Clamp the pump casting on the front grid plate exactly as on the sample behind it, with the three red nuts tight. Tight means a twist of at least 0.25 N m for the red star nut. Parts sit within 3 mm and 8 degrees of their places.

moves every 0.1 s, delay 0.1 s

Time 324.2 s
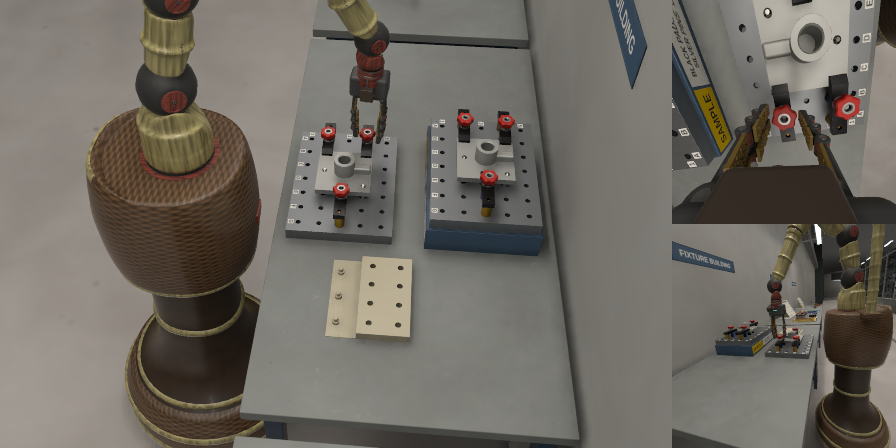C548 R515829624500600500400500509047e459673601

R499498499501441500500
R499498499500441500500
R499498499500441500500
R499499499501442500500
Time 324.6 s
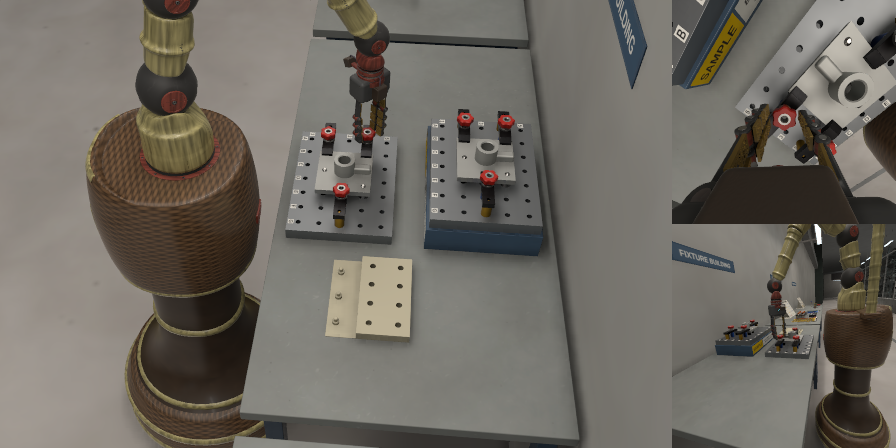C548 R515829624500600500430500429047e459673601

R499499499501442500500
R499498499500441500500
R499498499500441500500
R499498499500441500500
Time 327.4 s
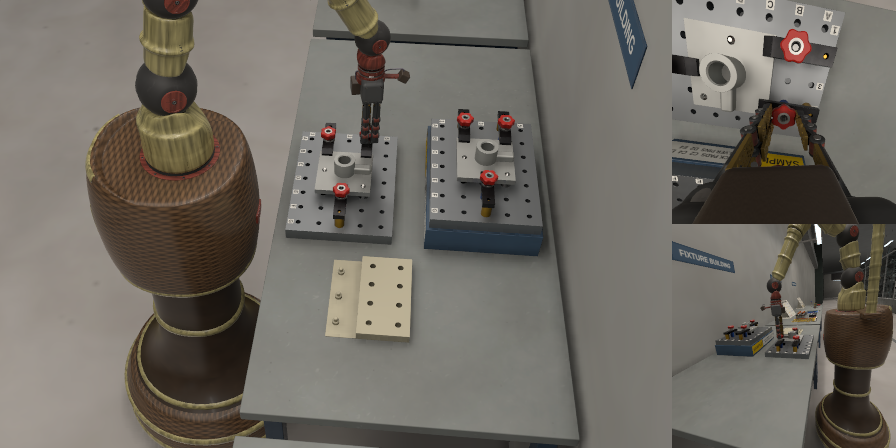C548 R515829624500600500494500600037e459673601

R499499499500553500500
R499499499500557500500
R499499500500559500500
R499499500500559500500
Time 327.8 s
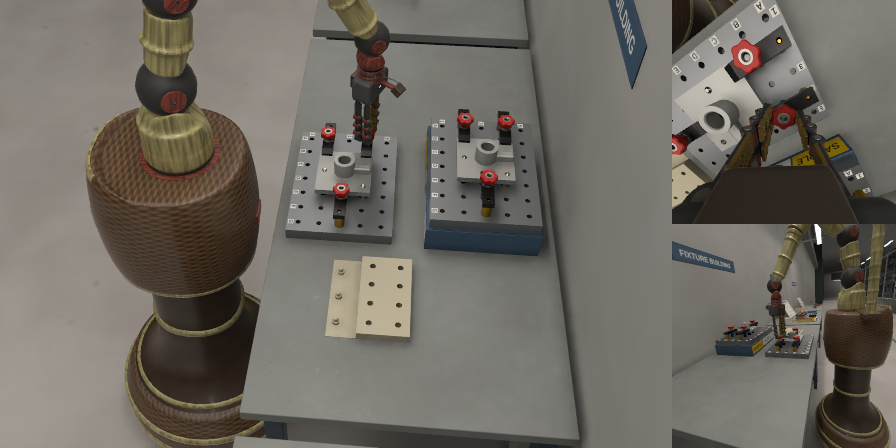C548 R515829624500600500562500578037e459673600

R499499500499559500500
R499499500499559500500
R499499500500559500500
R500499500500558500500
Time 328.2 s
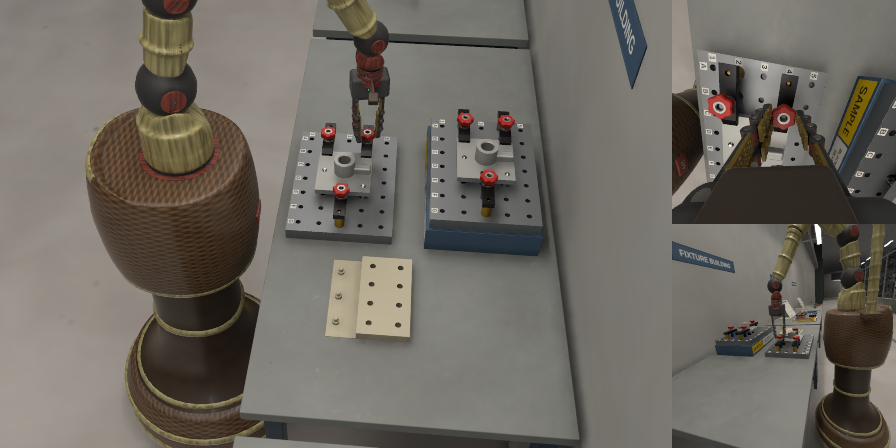C548 R515829624501600499600499502037e459673601

R500499500500558500500
R500499500501559500500
R500499500501559500500
R500499500500559500500
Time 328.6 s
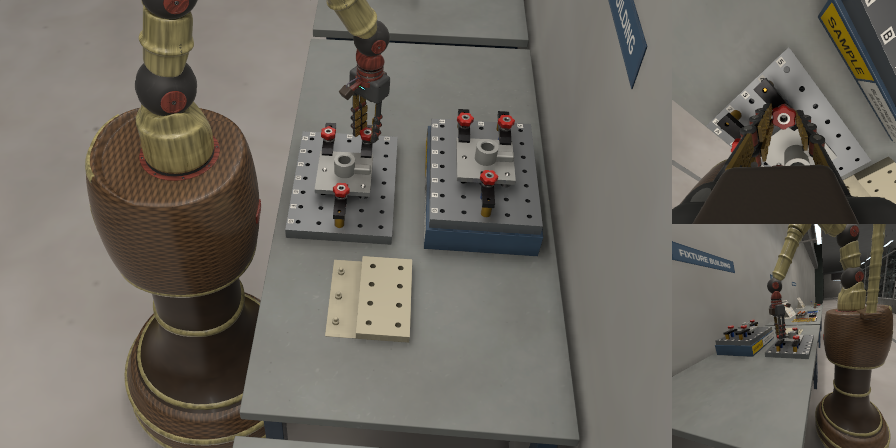C548 R515829624500600500566500424037e459673601

R500499500500559500500
R501499500500559500500
R501499500500559499500
R501499500499559499500
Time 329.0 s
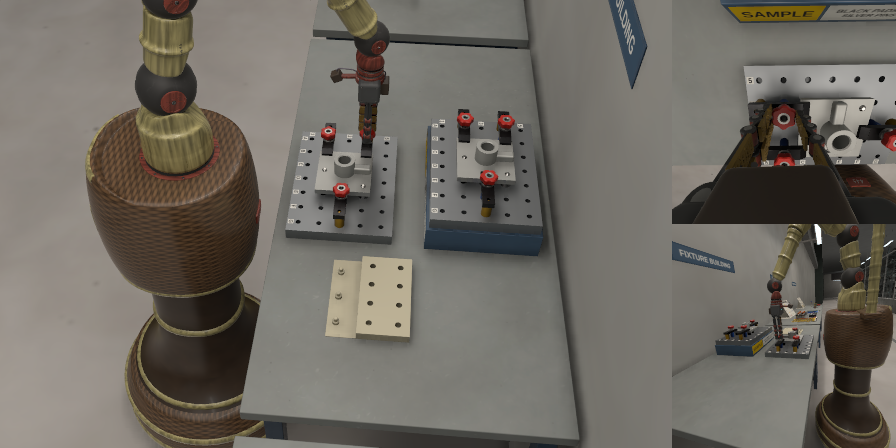C548 R515829624500600500484500401037e459674601

R501499499499558500500
R501499499499558500500
R501499499499559500500
R500499499499559500500
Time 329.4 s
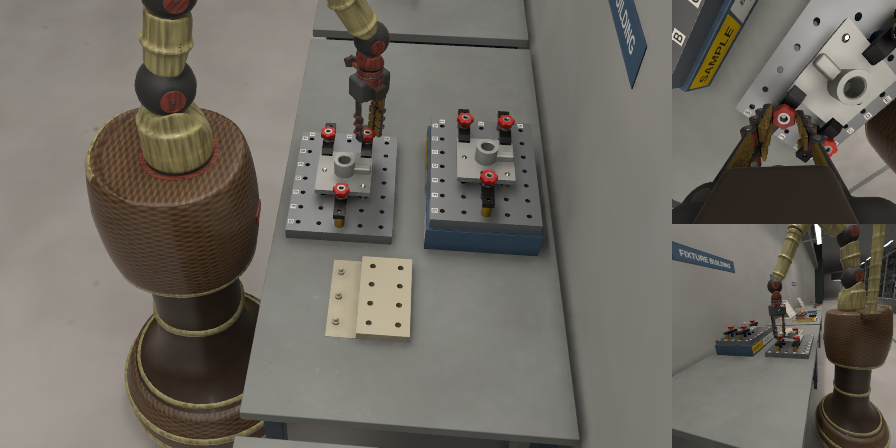C548 R515829624500600501414500449037e459673600

R500499499499559500500
R500499499499559501500
R500499498499557501500
R500499498500549500500
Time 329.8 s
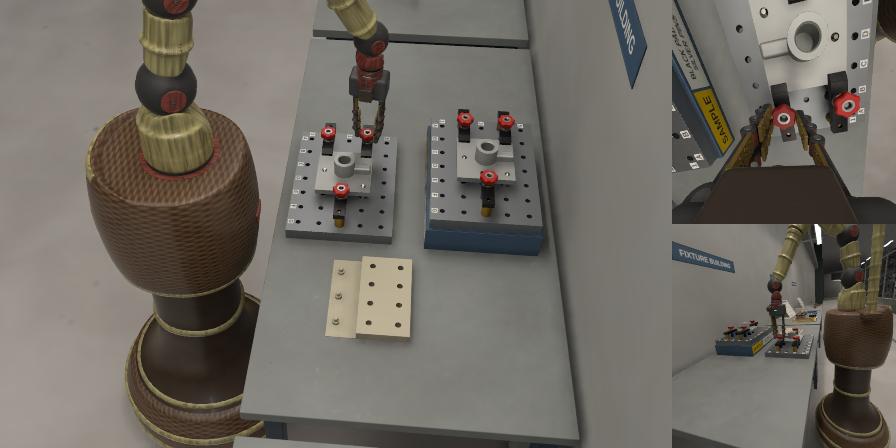C548 R515829624500600500406500534037e459673601

R499499498500538500510
R499499498500521500500
R499499499500507500500
hold
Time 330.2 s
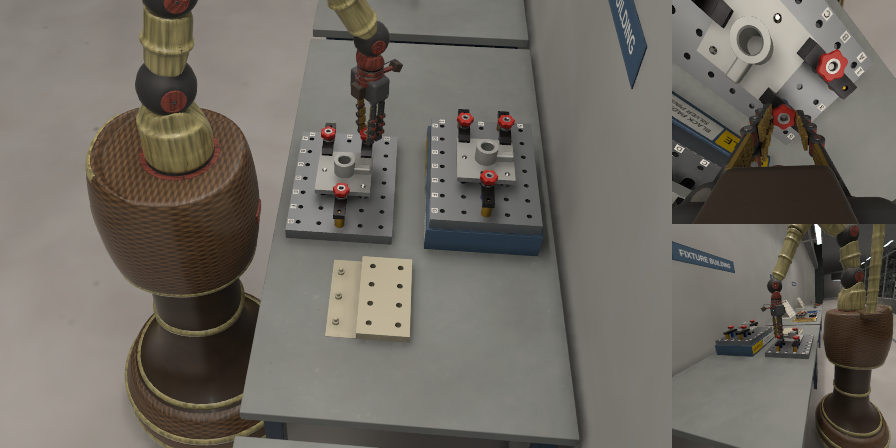C548 R515829624500600500438500579037e459673601

R499498499
hold
R499498499500500500500
hold
hold
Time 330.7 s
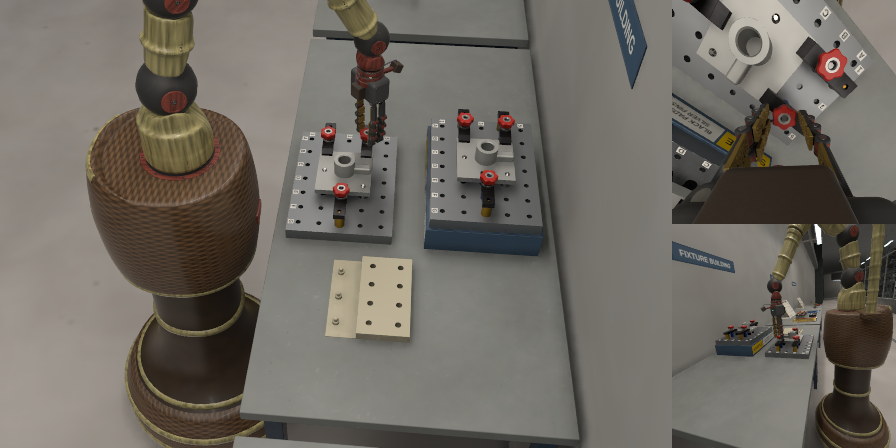C548 R515829624500600500439500579047e459673601

R499498499500485500500
R499498499500469500500
R499498499500456500500
R499498499501447500500
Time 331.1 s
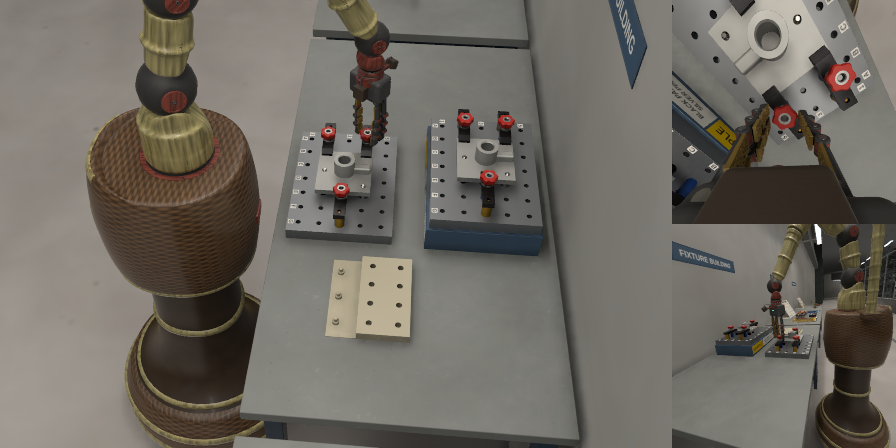C548 R515829624500600500418500557047e459674601

R499499499501442500500
R499499499500441500500
R498498499500441500500
R499498500501442500500
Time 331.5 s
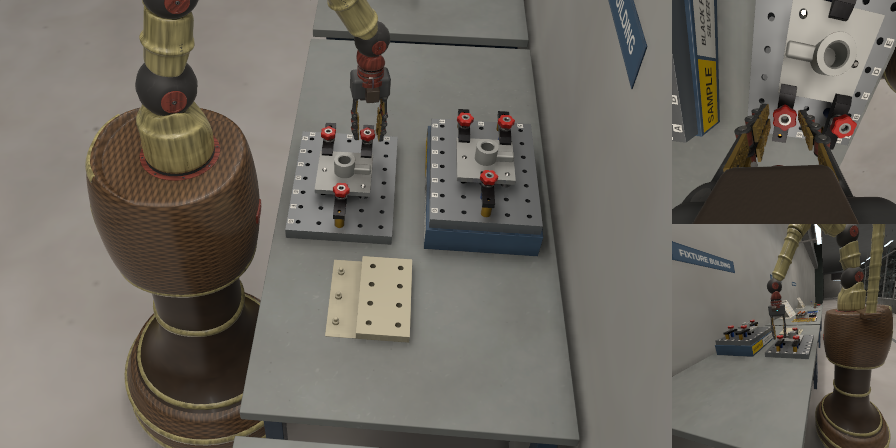C548 R515829624500600500403500476047e459674601

R499498499501442500500
R499498499500441500500
R499498499500441500500
R499499499500442500500
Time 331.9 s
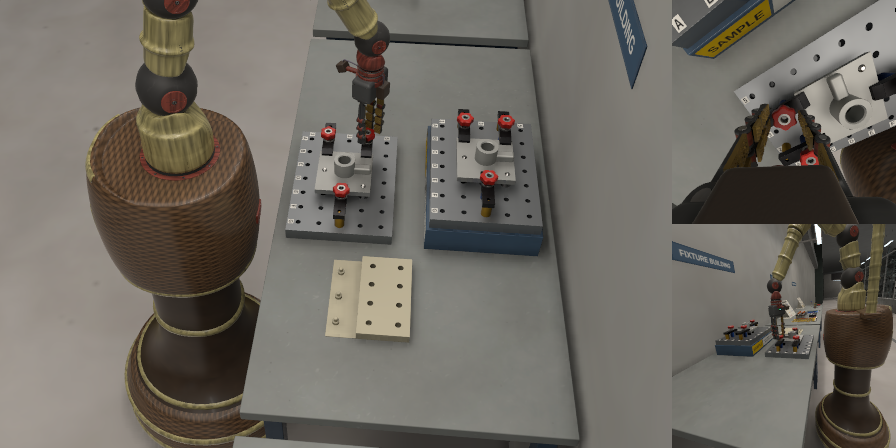C548 R515829624500600500457500410047e459674601

R499499499501442500500
R499498499501441500500
R499498499501441500500
R499498499500441500500
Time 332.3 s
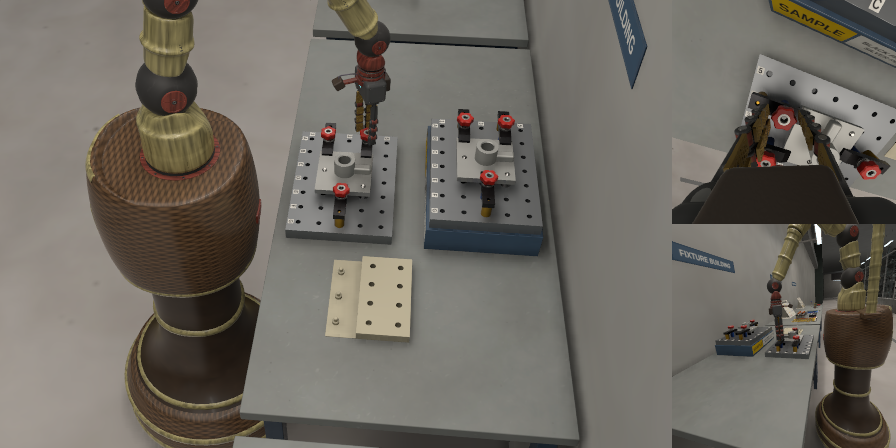C548 R515829624500600500541500409047e459674601

R499499499500442499500
R499499499501442499500
R499498499501441500500
R499498499500441500500
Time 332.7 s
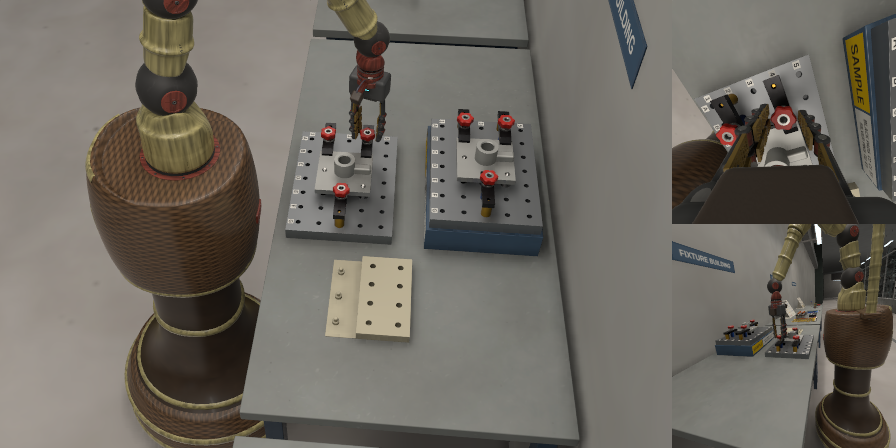C548 R515829624500600500596500473047e459674601

R499498499500441500500
R499498500500442500500
R499498500501442500500
R499499499501441500500
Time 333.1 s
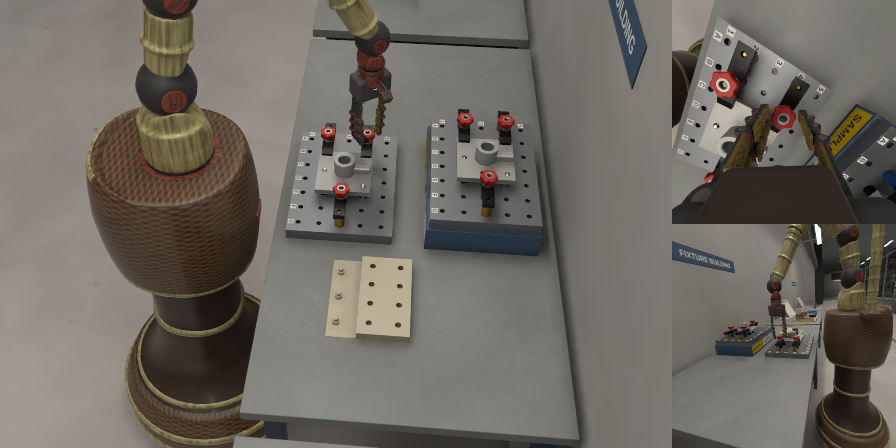C548 R515829624500600500583500556047e459674601

R499499498501441499500
R499498499501443499500
R499498499500451500500
R499498499500463500479
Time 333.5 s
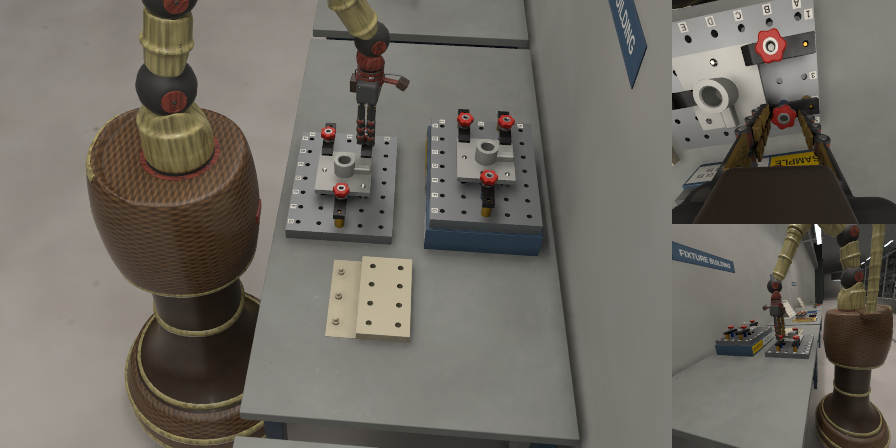C548 R515829624500600500512500599047e459674600

R499499500500479500500
hold
hold
hold
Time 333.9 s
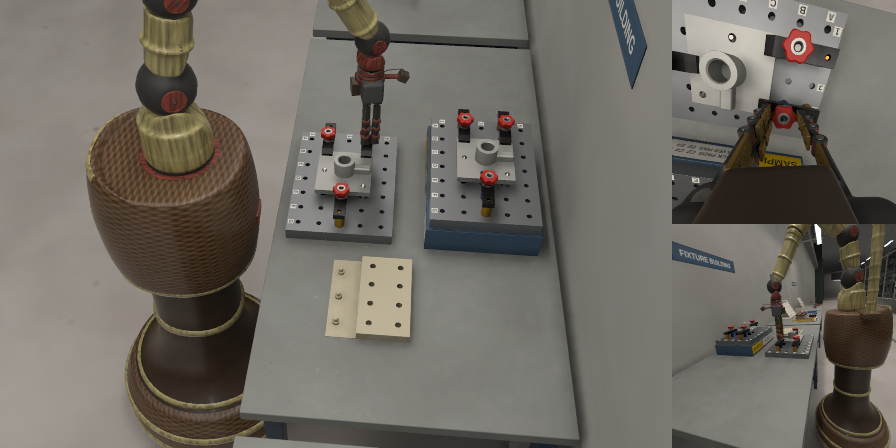C548 R515829624500600500485500599038e459674601

hold
R499498499
hold
R499498499500502500500
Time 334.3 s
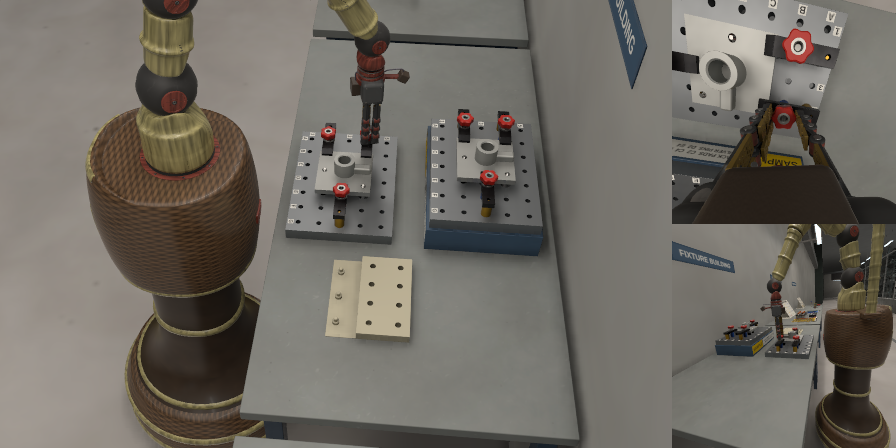C548 R515829624500600500485500599037e459674601

R499498499500514500500
R499498499500529500500
R499498499500544500500
R499498499500554500500
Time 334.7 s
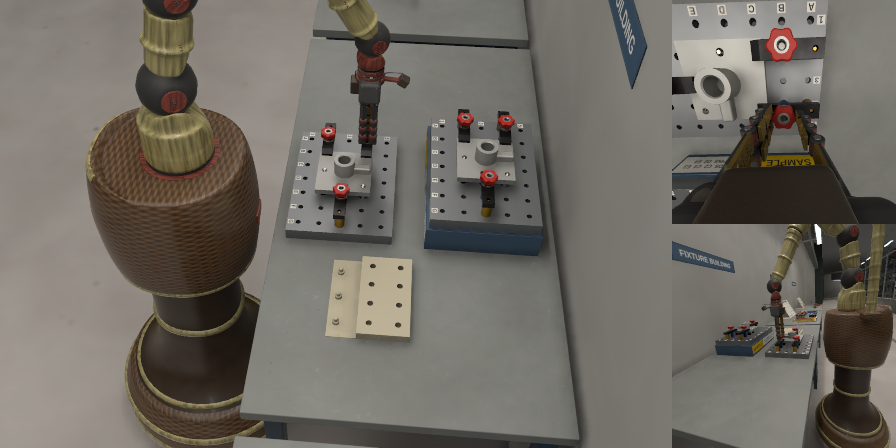C548 R515829624500600500515500599037e459674601

R499498499500558500500
R499498500499559500500
R499498500499559500500
R499498500500559500500
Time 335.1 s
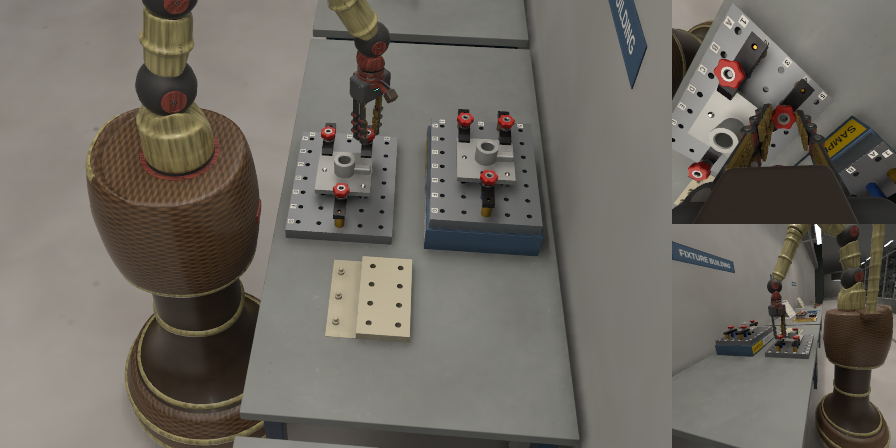C548 R515829624500600500585500553037e459674601

R499498500500559500500
R499498500500558500500
R500498500500558500500
R500498500500559500500
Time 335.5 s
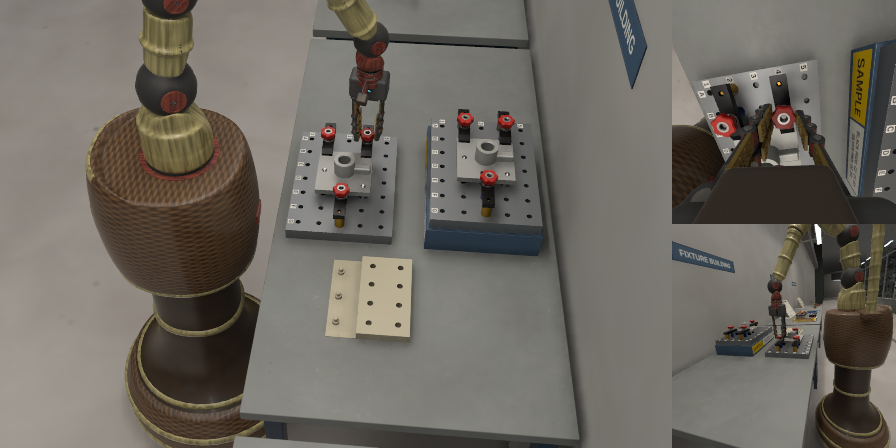C548 R515829624500600500595500469037e459674601

R500498500500559500500
R500498500500559500500
R500498500500559500500
R501498500500559500500
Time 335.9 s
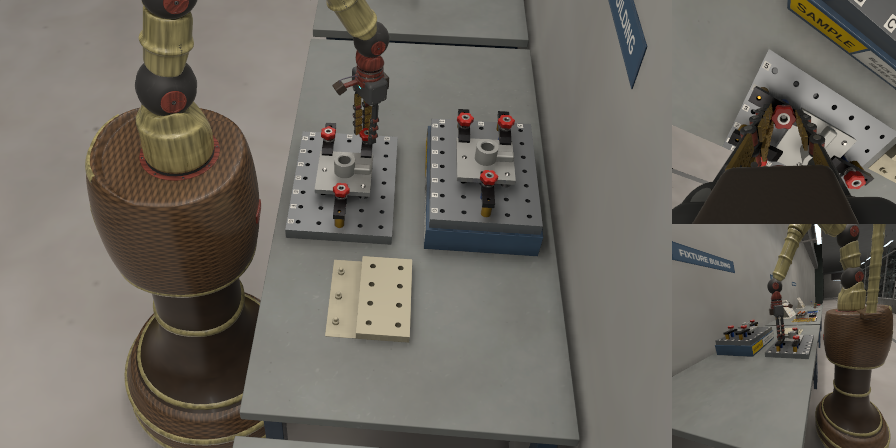C548 R515830624500600500537500407037e459674601

R501498500500559500500
R501498500500559500500
R501498500499559500500
R501498499499558500500
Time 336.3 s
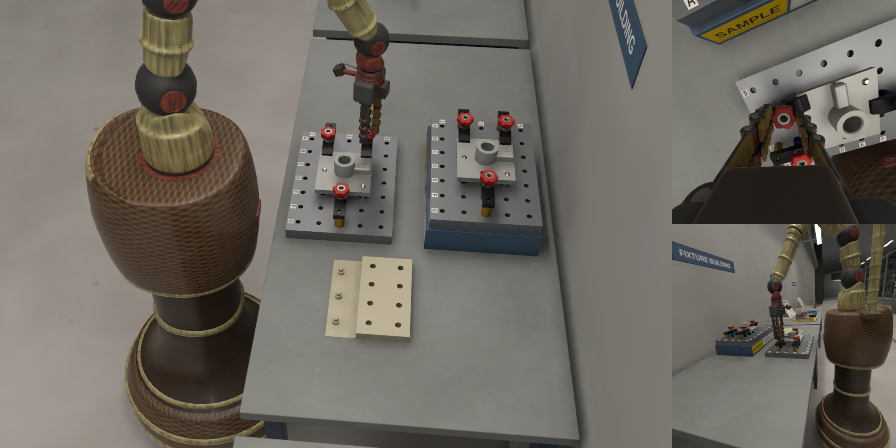C548 R515830624500600501452500412037e459674601

R501498499499558500500
R501498499499559500500
R500498499499559500500
R500498499499559501500
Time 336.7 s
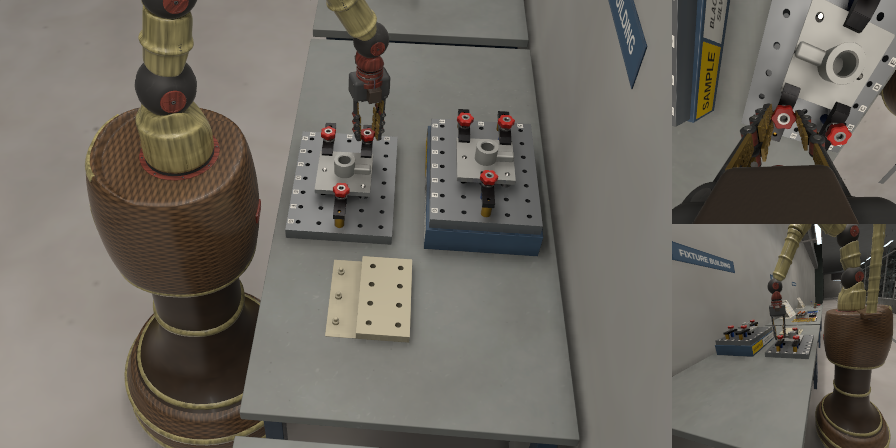C548 R515830624500600501402501480037e459674600

R500498499499559501500
R500498498499557501500
R500498498499549501500
R500498498500538501510
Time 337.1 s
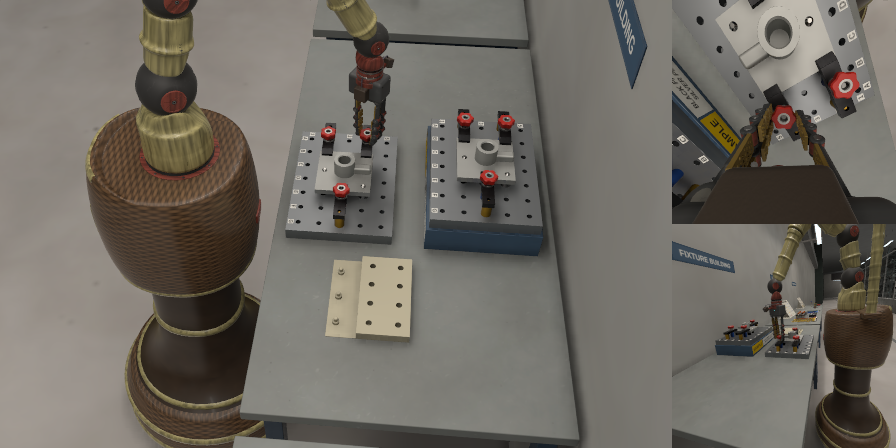C548 R515830624501600500421500561037e459674601

R499498498500521500500
R499498499500507500500
hold
R499498499
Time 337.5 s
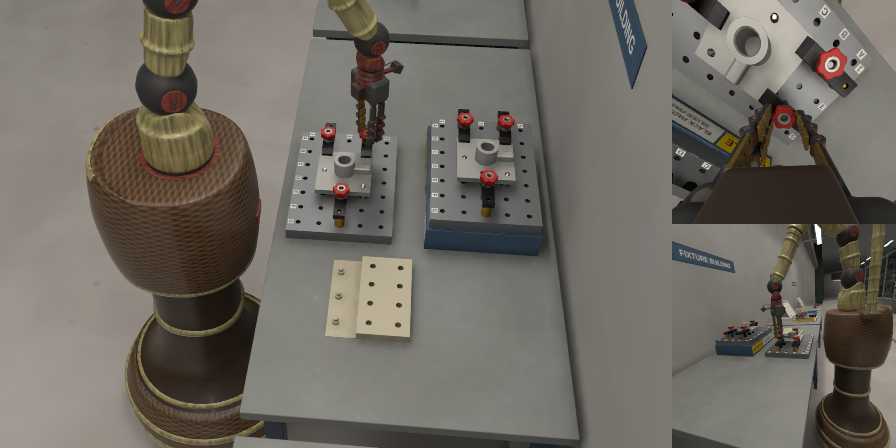C548 R515830624500600500440500580041e459674601

hold
hold
hold
hold
R499498499500486500500
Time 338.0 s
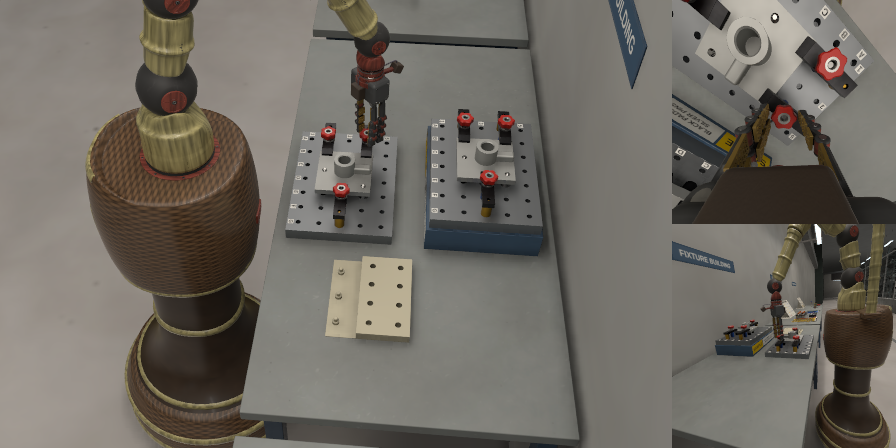C548 R515830624500600500439500579047e459674601

R499498499500469500500
R499498499500455500500
R499499499501447500500
R499499499501443500500
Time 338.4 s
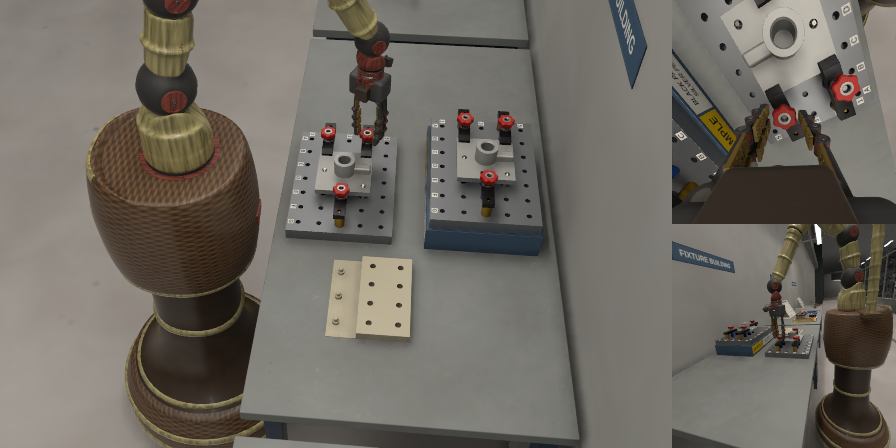C548 R515830624500600500408500540047e459674601

R499498499500441500500
R499498499500441500500
R499498499501441500500
R499498499501441500500
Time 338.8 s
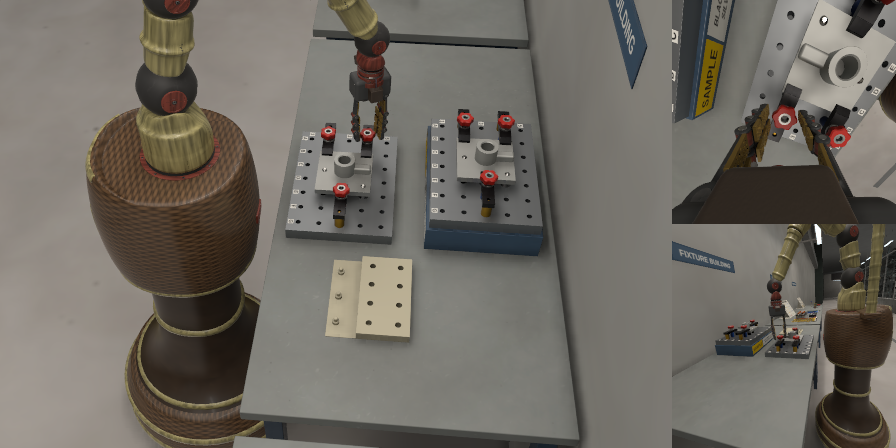C548 R515830624500600500410500456047e459674601

R499498499500441500500
R499499499500442500500
R499499499501442500500
R499498499501441500500
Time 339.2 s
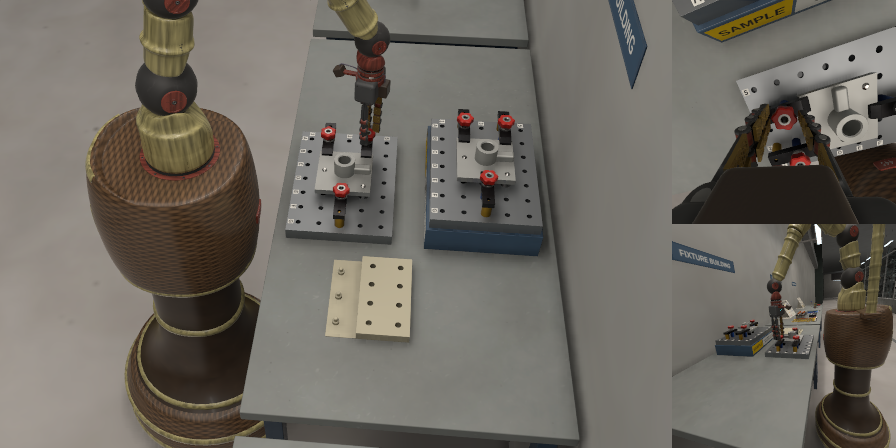C548 R515830624500600500476500403047e459674601

R499498499500441500500
R499498499500441500500
R499498499501442500500
R499498499501442499500
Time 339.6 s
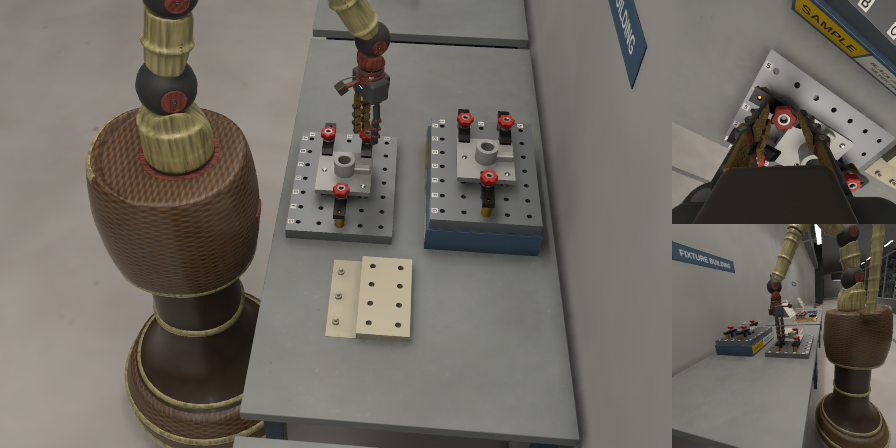C548 R515830624500600500560500420047e459674601

R499499499500441499500
R499499499500441500500
R499498499500442500500
R499498499501442500500
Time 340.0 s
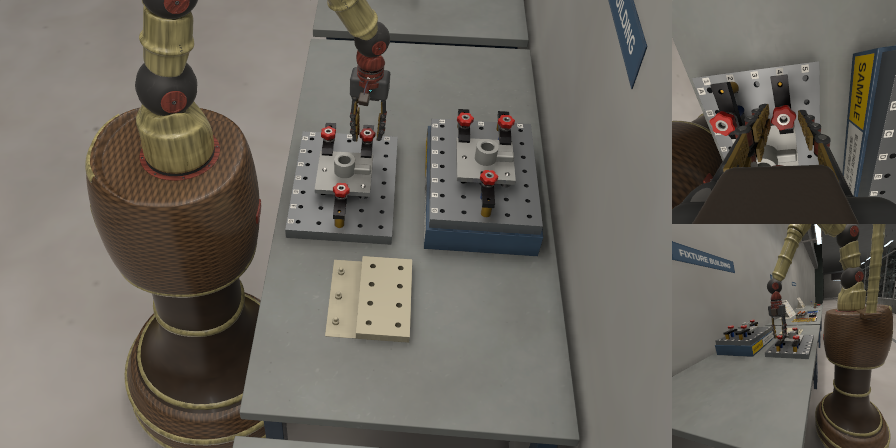C548 R515830624500600500600500494047e459674601

R498498500501441500500
R499498499500441500500
R499498499500441500500
R499499499501441500500
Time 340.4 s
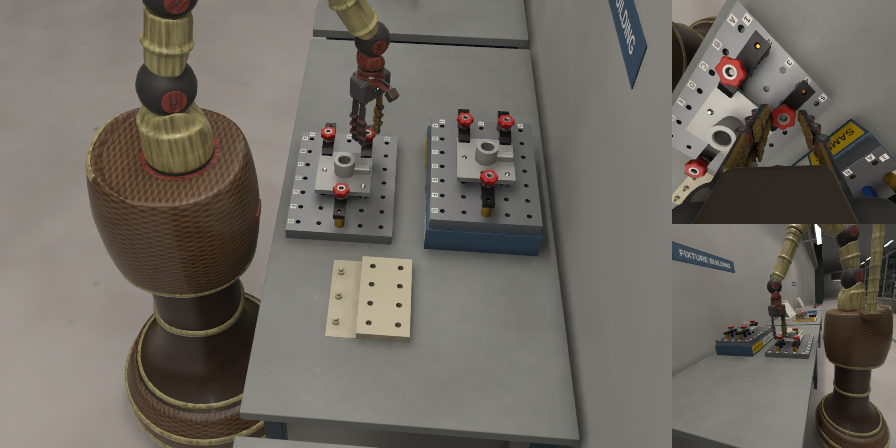C548 R515829624500600500568500573047e459674601

R499499499501443500500
R499498499501452499500
R499498500500462499479
R499498499500478500500
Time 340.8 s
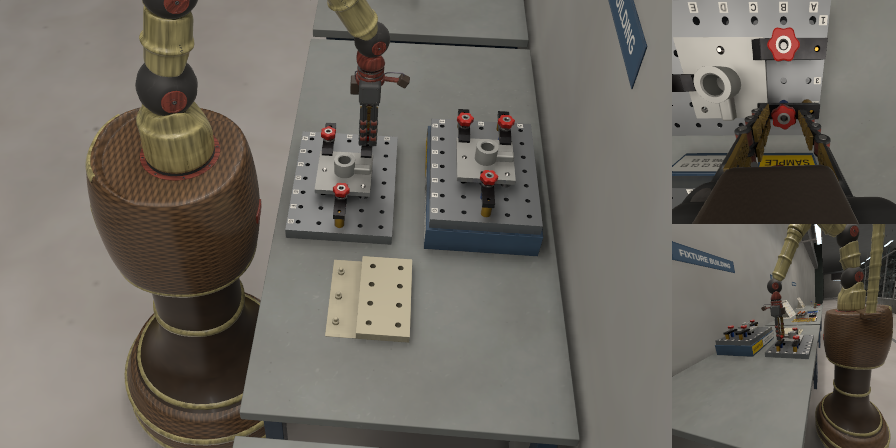C548 R515830624500600500498500600047e459674601

hold
hold
hold
hold
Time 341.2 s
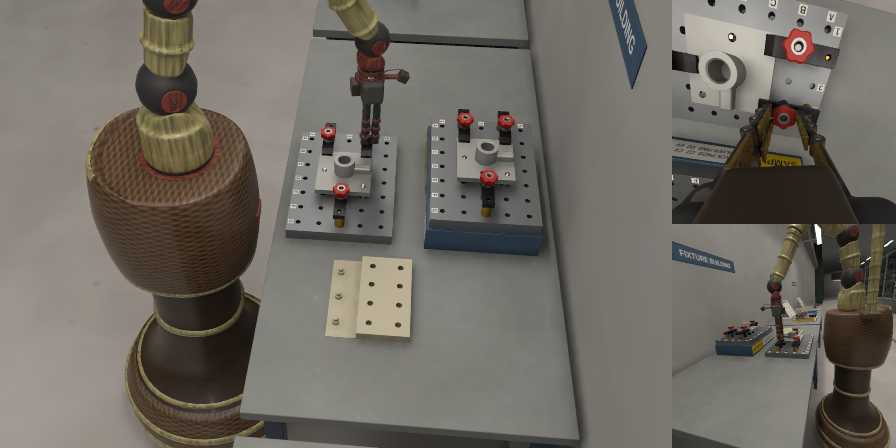C548 R515830624500600500485500599037e459674601

hold
hold
R499498499500503500500
R499498499500515500500
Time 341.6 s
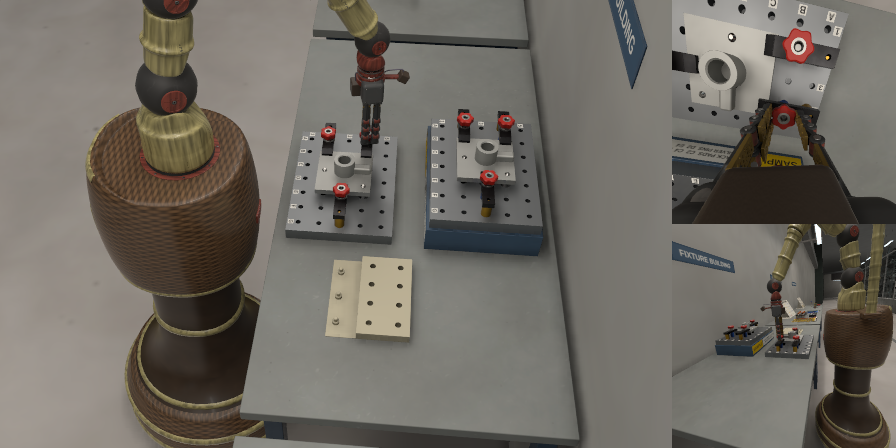C548 R515830624500600500486500599037e459674601

R499498499500529500500
R499499499500543500500
R499499499499553500500
R499499499499558500500
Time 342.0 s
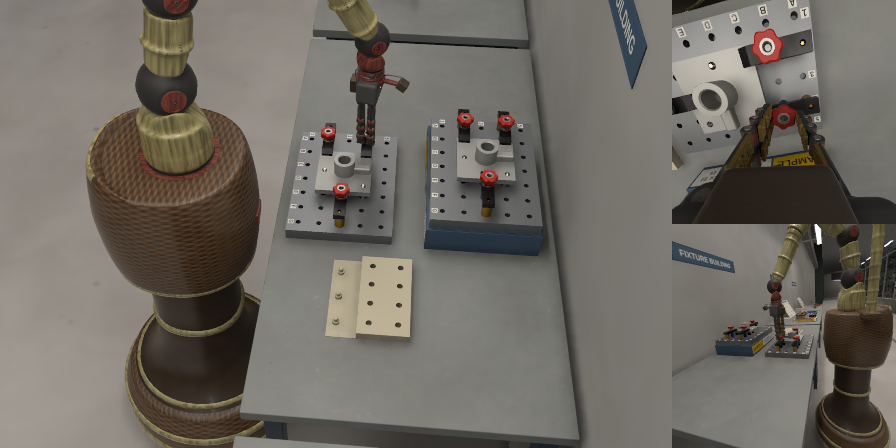C548 R515830624500600500535500594037e459674600

R499499500499559500500
R499499500499559500500
R499499500499559500500
R499499500500559501500
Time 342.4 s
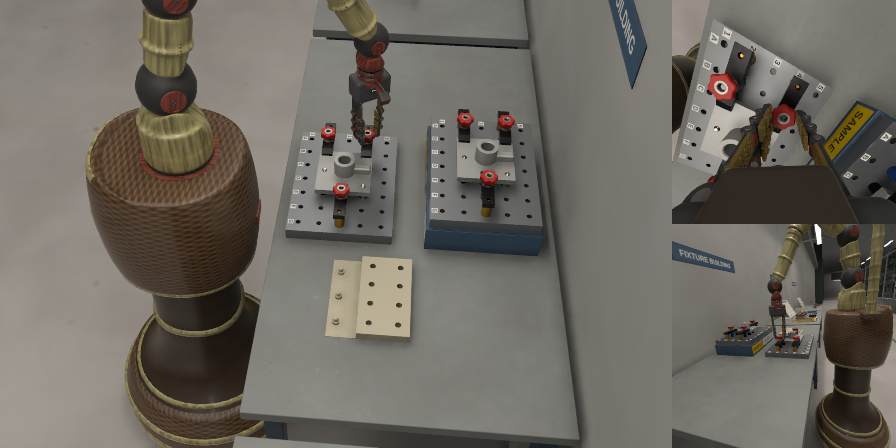C548 R515830624501600500594499533037e459674601

R499499500500559501500
R500499500500558501500
R500499500500558500500
R500499500500559500500
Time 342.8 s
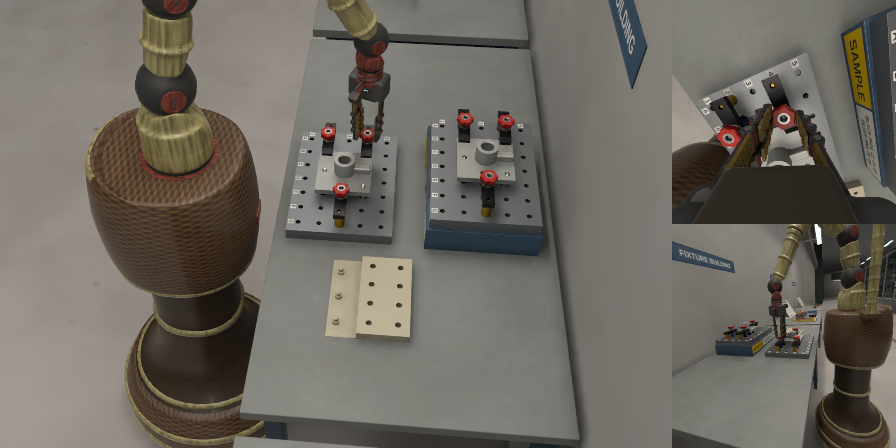C548 R515830624500600500586499449037e459674601

R500499500500559500500
R500499500500559500500
R501499500500559500500
R501499500500559500500
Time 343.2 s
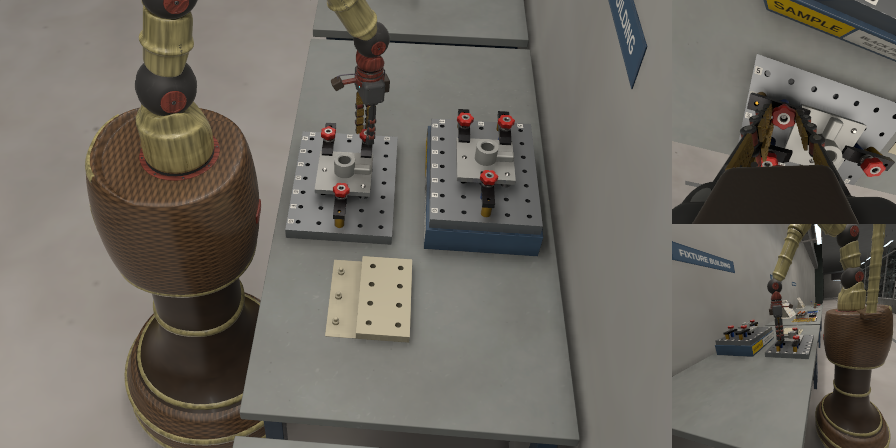C548 R515830624500600500516500401037e459674601

R501499500500559499500
R501499500499559499500
R501499499499559500500
R501499499499558500500
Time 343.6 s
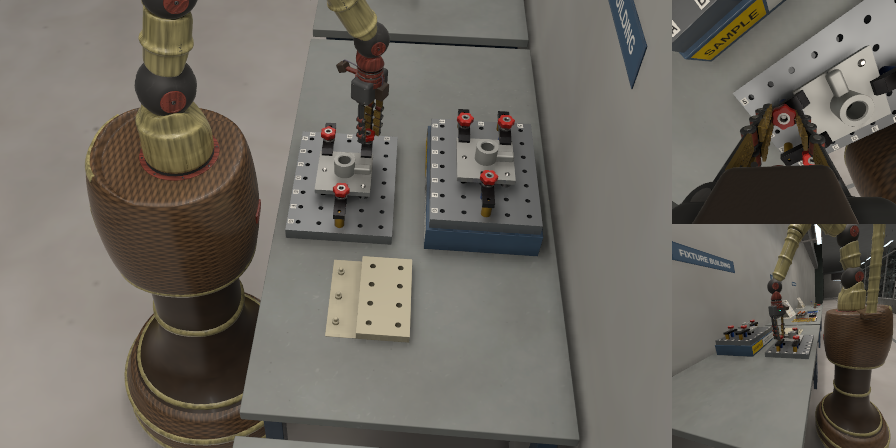C548 R515830624500600501434500425036e460674601

R501499499499558500500
R501499499499559500500
R500499499499559500500
R500499499499559501500
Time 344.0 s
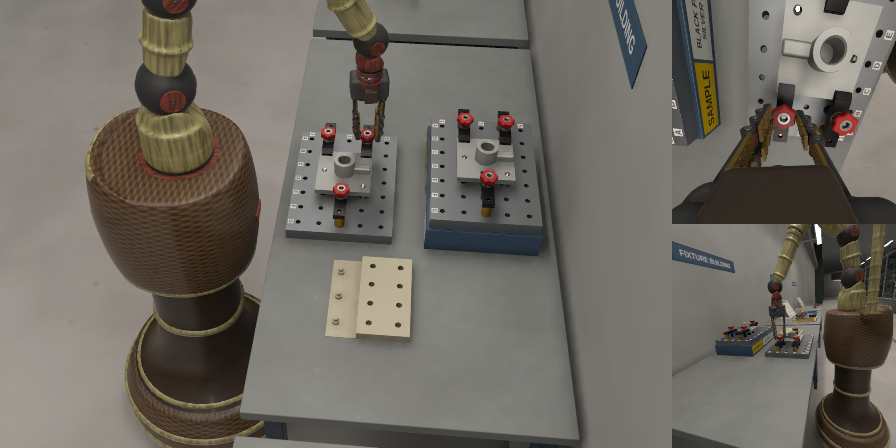C548 R515830624501600501400501502037e459674600

R500499498499557501500
R500499498499549501500
R500498498500538501510
R499498498500521500500
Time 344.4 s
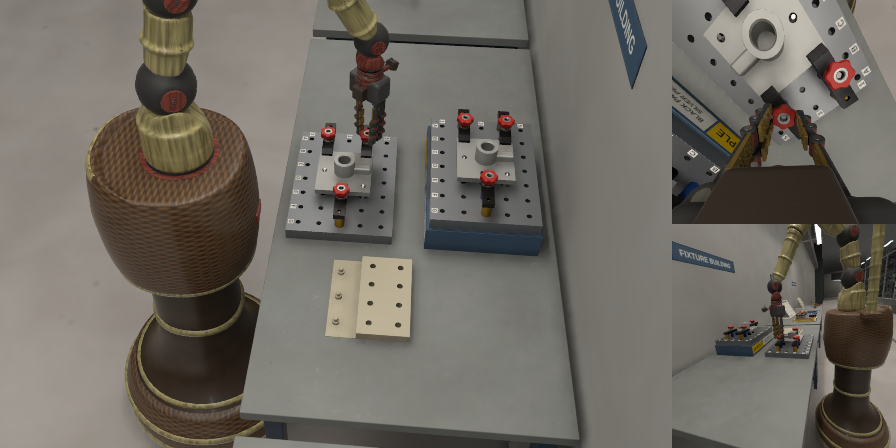C548 R515830624500600500430500572037e459674601

R499498498500507500500
hold
R499498499
hold
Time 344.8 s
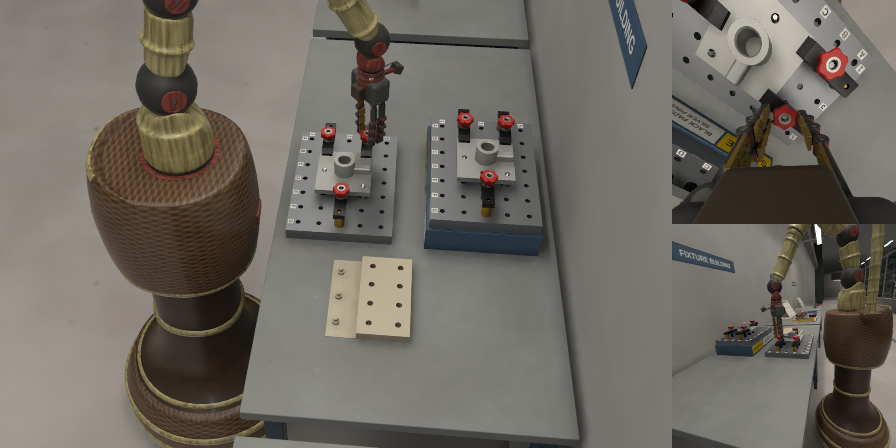C548 R515830624500600500440500580047e460674601

hold
hold
hold
R499499499500486500500
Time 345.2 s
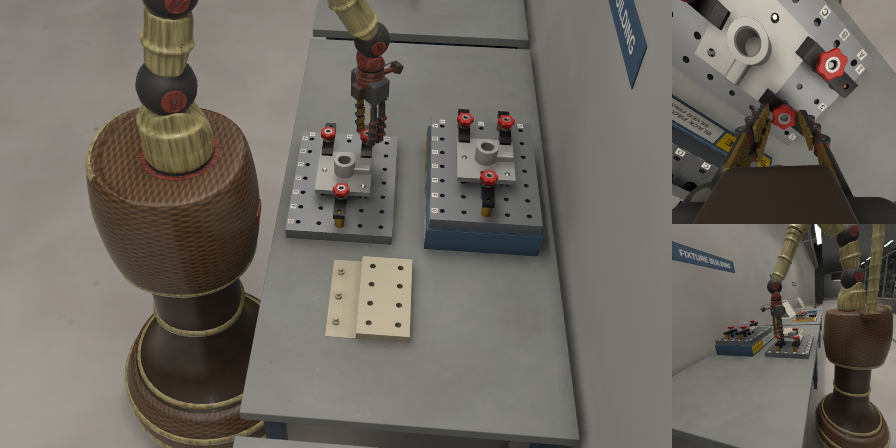C548 R515830624500600500439500580047e459674601

R499499499500469500500
R499498499500455500500
R499498499501447500500
R499498499501443500500
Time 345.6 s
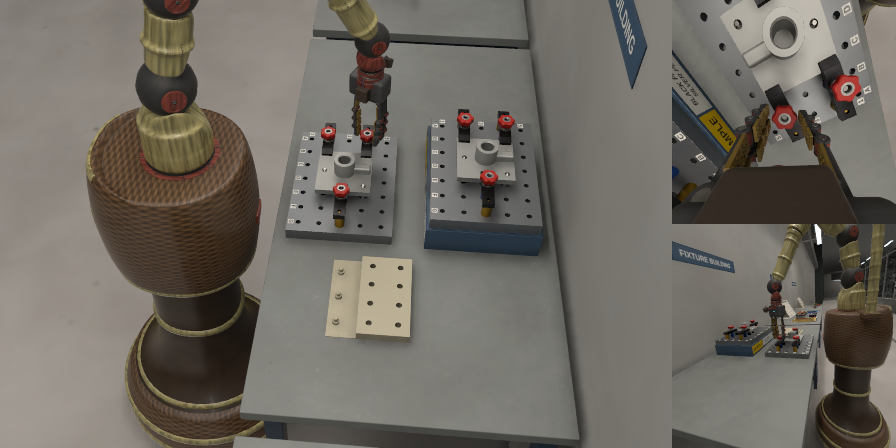C548 R515830624500600500408500540047e460674601

R499499499500441500500
R499498499500441500500
R499498499501441500500
R499498499501441500500
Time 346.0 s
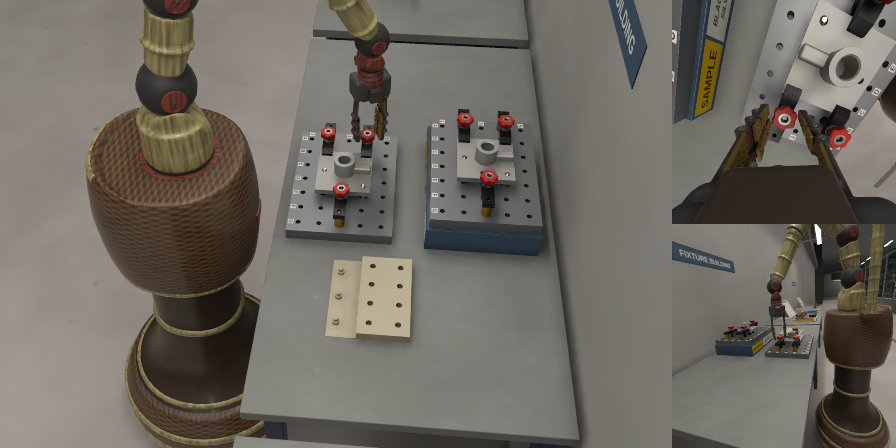C548 R515830624500600500410500456047e460674601

R498499499500441500500
R499499499500442500500
R499498499501442500500
R499498499501441500500
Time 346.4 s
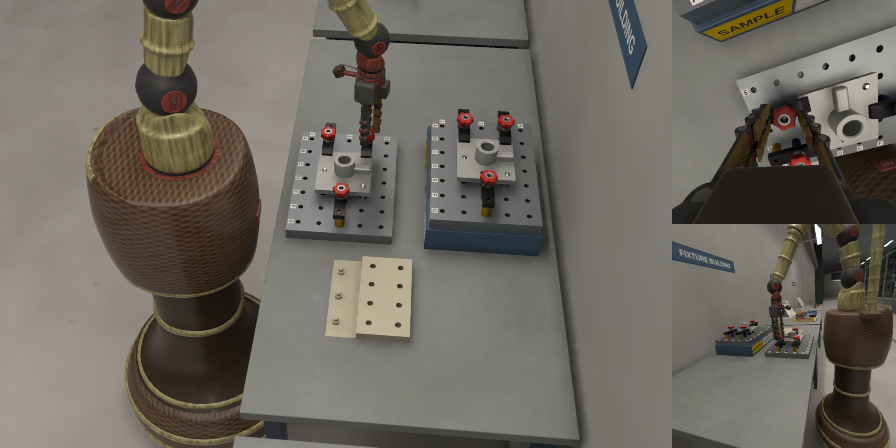C548 R515830624500600500476500403047e460674601

R499498499500441500500
R499498499500441500500
R499498500501442500500
R499499499501442500500
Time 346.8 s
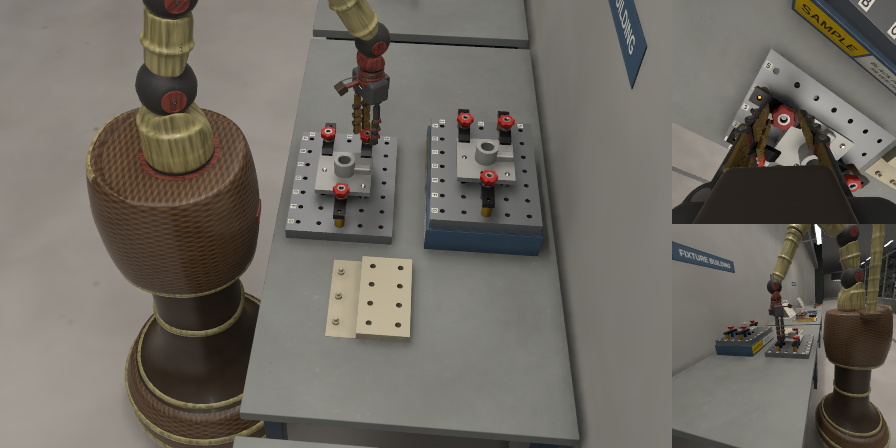C548 R515830624500600500560500420047e459674601

R499499499500441499500
R499498499500441499500
R499498499501441500500
R499498499501442500500
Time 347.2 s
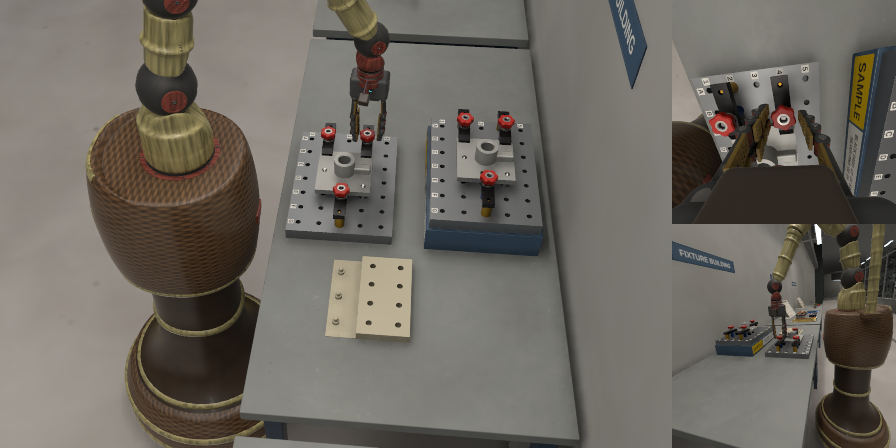C548 R515830624500600500600500495047e459674601

R499499499500442500500
R499498499500441500500
R499498500501441500500
R499498500501442500500
